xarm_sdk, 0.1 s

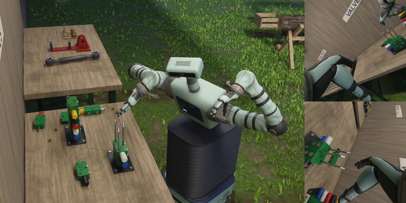R 677 -2 275, 37 -63 -69, 86 51 0, 81, tips 13 -11 103, 20 89 104, 6 89 105. L 419 362 319, 34 0 -94, -94 1 -34, 81, tips 13 10 103, 18 -89 104, 3 -90 105. Base. Camera 1565 1122 1157, -60 -62 -51, -74 68 4
right.set_servo_cartesian([676.9, -1.7, 274.6, -179.9, 46.7, 120.6])
right.set_gripper_position(850)
right.move_thumb(13.2, -10.9, 103.1)
right.move_index(20.2, 89.0, 104.4)
right.move_middle(5.6, 89.4, 105.4)
left.set_servo_cartesian([419.1, 362.4, 319.3, -160.4, 0.3, -90.3])
left.set_gripper_position(850)
left.move_thumb(12.7, 10.3, 103.3)
left.move_index(17.8, -89.0, 104.3)
left.move_middle(3.4, -89.5, 105.2)
base.move(0.0, 0.0, 0.0)

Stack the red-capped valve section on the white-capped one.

right.set_servo_cartesian([677.3, -1.1, 274.2, -179.8, 46.7, 120.7])
right.move_thumb(13.3, -11.0, 103.3)
right.move_index(20.5, 89.0, 104.6)
right.move_middle(5.7, 88.9, 104.8)
left.set_servo_cartesian([419.5, 363.1, 318.8, -160.5, 0.3, -90.3])
base.move(0.6, -56.1, 3.9)
